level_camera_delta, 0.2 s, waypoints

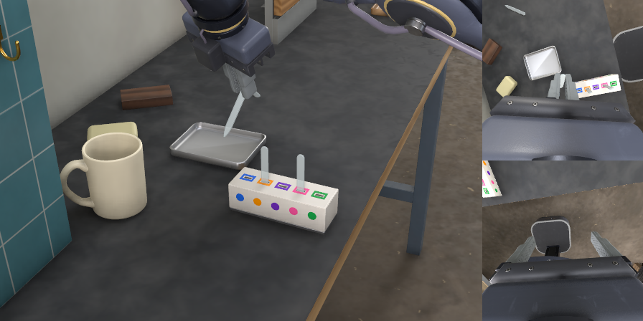R 308 294 946, 0 100 0, 46 0 89, 110. L -7 396 860, 18 90 40, 71 17 -69, 9. Camera 552, -1 51 86, 100 3 0

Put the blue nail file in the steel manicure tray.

R500500500500500500500 L500509520490509514497
